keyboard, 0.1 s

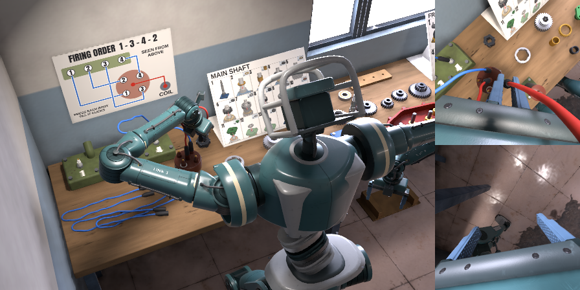R 568 1515 1215, 0 100 0, 92 0 -39, 110. L -96 1210 1279, 17 90 41, 82 10 -56, 16. Base. Camera 2211, -2 70 71, 100 3 0

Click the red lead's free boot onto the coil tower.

L> d12 f4 s20 i1 e5 l3 x16
